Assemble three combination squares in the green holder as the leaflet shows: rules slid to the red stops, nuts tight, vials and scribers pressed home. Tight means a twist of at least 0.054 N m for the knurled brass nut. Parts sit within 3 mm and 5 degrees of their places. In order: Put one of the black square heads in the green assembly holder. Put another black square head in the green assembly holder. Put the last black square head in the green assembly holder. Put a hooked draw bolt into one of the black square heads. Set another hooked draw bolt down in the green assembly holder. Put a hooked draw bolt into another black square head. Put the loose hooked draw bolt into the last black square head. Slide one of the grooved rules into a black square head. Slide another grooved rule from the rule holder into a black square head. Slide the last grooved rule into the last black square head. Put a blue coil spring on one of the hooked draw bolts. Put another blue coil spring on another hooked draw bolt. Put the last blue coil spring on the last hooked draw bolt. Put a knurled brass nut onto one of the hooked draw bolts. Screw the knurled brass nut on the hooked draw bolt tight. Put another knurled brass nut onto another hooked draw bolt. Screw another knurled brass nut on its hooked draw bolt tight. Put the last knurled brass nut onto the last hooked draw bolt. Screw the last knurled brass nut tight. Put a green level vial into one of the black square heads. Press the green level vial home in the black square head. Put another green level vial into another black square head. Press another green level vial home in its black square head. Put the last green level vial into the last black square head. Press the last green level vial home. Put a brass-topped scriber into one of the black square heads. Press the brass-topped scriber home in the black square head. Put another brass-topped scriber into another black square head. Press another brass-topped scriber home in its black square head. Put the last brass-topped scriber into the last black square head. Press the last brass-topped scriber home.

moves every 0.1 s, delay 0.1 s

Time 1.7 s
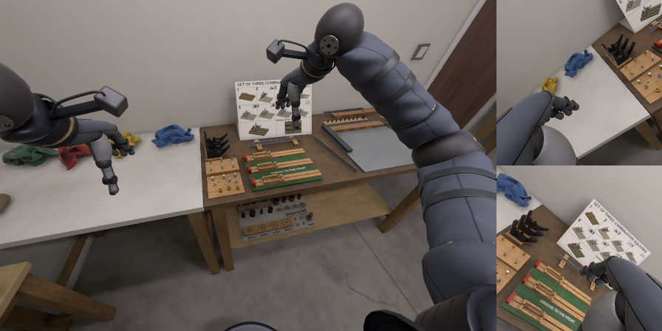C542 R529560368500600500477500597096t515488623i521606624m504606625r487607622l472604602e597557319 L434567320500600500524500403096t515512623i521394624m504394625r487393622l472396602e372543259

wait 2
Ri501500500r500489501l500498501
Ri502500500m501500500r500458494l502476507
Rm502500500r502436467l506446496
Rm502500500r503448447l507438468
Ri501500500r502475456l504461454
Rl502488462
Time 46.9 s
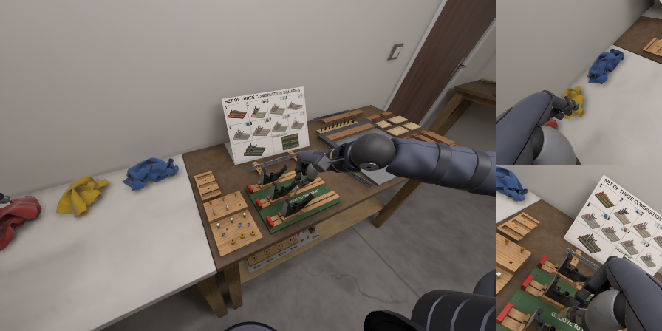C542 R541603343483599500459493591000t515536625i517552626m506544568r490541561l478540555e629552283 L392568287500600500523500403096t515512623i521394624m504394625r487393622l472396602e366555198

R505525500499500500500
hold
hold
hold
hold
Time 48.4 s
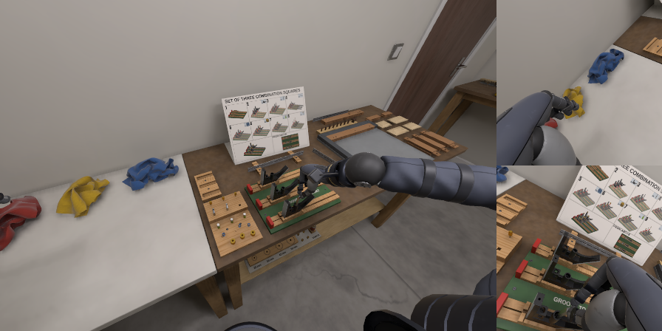C542 R544615343483599498472498596000t515536625i517552626m506544568r490541561l478540555e629555283 L392568287500600500523500403096t515512623i521394624m504394625r487393622l472396602e366555198

R494502497504500492500
R493501497504500491500
R494501497504500491500
R496501498
hold
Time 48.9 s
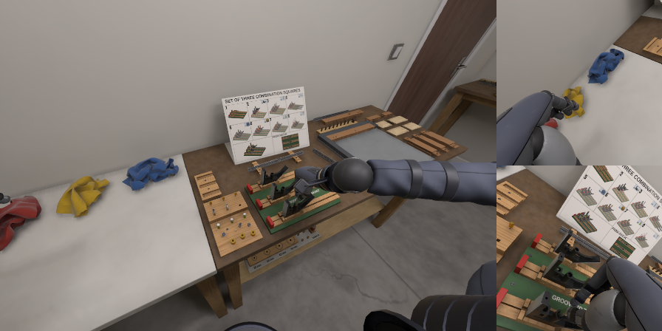C542 R541616342497600504472495596000t515536625i517552626m506544568r490541561l478540555e626553289 L392568287500600500524500403096t515512623i521394624m504394625r487393622l472396602e366555198

hold
hold
hold
R500504499e499496501
R500508498e500498501
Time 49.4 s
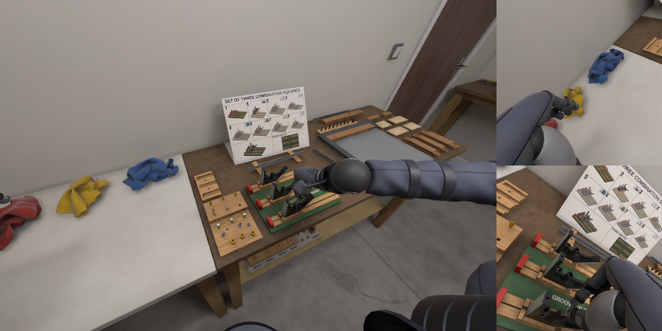C542 R541616342497600504472495596000t515536625i517552626m506544568r490541561l478540555e626553290 L392568287500600500523500403096t515512623i521394624m504394625r487393622l472396602e366555198

R500508499
R500509500
R500512501
R500516500
R500513500
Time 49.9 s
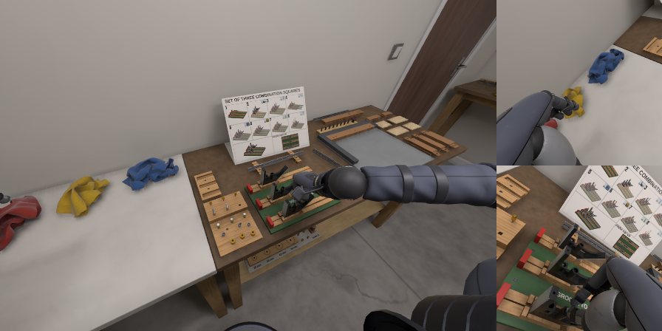C542 R541622341497600504472495596000t515536625i517552626m506544568r490541561l478540555e625553292 L392568287500600500524500403096t515512623i521394624m504394625r487393622l472396602e366555198

R500507500
R501502500
hold
R500500500
hold
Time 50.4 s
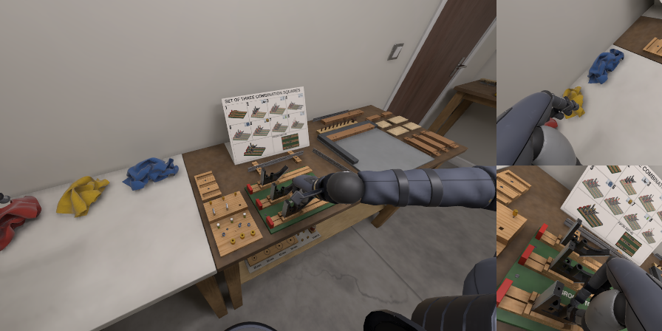C542 R541625342497600504472495596000t515536625i517552626m506544568r490541561l478540555e624555292 L392568287500600500523500403096t515512623i521394624m504394625r487393622l472396602e366555198

Rt502505499
Rt501502499i500499500
Rt500499500i500501500
Rt500498500i500503501
Rt500497500i500504501
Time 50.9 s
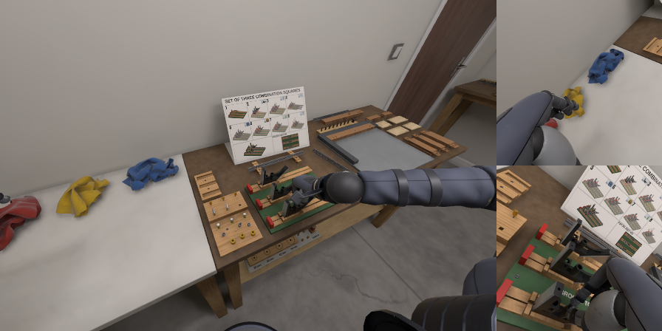C542 R541625342497600504472495596000t515534625i517552626m506544568r490541561l478540555e624555292 L392568287500600500523500403096t515512623i521394624m504394625r487393622l472396602e366555198

Rt500496500i499506501
Rt500493500i498515501m500500503r500500502l500500502
Rt500497500i498514501m500500504
Rt500501499i498508499m500500504
Ri499503498m500500503r500500502l500500502
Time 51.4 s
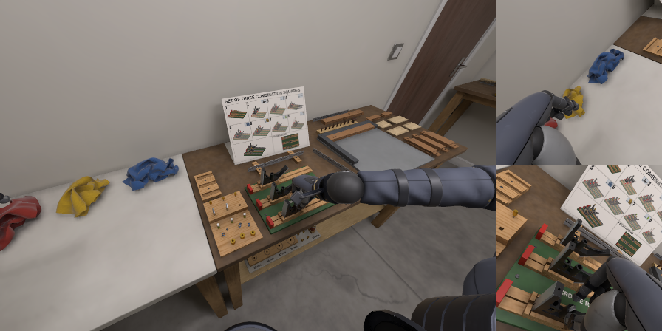C542 R541625342497600504472495596010t515528625i516562628m506544572r490541562l478540557e624555292 L392568287500600500524500403096t515512623i521394624m504394625r487393622l472396602e366555198

Rr500500502
Ri500501499r500500502
R500498500
R498484500r500499501l501499501
R494469500500499500500
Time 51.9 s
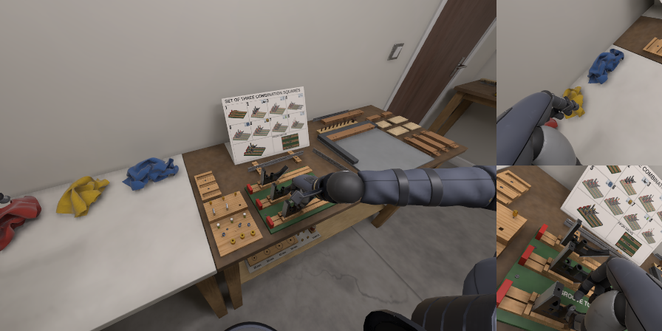C542 R541624341497600504472495596007t515531624i515562625m506544574r490541565l478540559e624554292 L392568287500600500524500403096t515512623i521394624m504394625r487393622l472396602e366555198

R481465500501497499500r500499501
R468470501501497499500
R457481503500497500500e469481538
R452493503500497500500e461484542
R451502503501497500500e456491541
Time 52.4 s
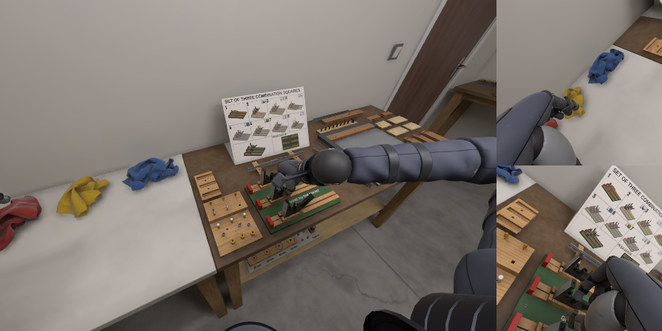C542 R526610342497600505467495594007t515531624i515562625m506544574r490540566l479539559e617548302 L392568287500600500523500403096t515512623i521394624m504394625r487393622l472396602e366555198

R451507502501497500500e453497538
R452511502501497500500e452501534
R452514502500496500500e452504529
R453516502500496500500e453508524
R456518502501497501500e456510519
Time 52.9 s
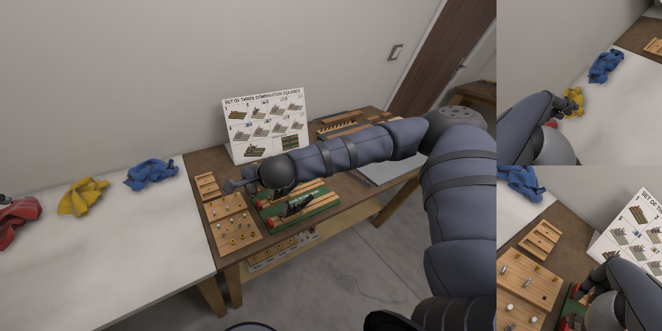C542 R499616344498600505461494592007t515531624i515562625m506544574r490540566l479539559e591547322 L392569287500600500524500403096t515512623i521394624m504394625r487393622l472396602e366555197

R464522501501498501500
R473522501501498500500
R486514500
R496505500
hold
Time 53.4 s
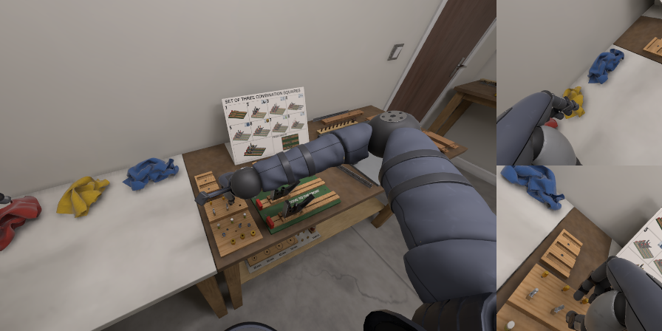C542 R485625344498600506458493591007t515531624i515562625m506544574r490540566l479539559e573553329 L392568287500600500524500403096t515512623i521394624m504394625r487393622l472396602e366555198

hold
R497505498
R494511496500501501500
R495514497
R498512499
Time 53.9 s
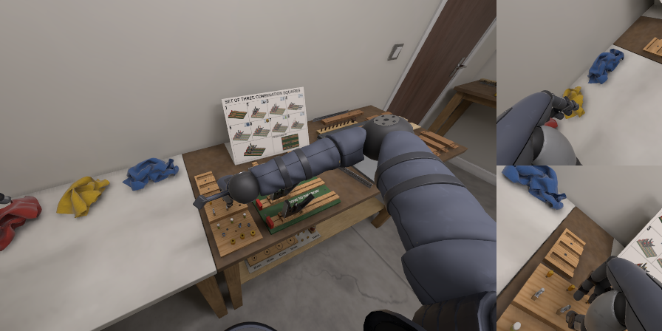C542 R483628343497600506459493591007t515531624i515562625m506544574r490540566l479539559e572555329 L392568287500600500523500403096t515512623i521394624m504394625r487393622l472396602e366555198

R500507499
hold
hold
hold
Rt500504500i500495500
hold
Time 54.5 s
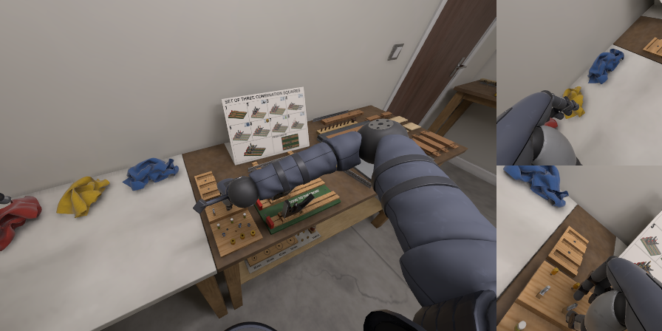C542 R483630343497600506459493591007t515531624i515562625m506544574r490540566l479539559e571557329 L392568287500600500524500403096t515512623i521394624m504394625r487393622l472396602e366555198

Rt500504500i500495500
Rt500504500i501494500
Rt500504500i501495500
Rt500504500i501494500
Rt500501500i500498499
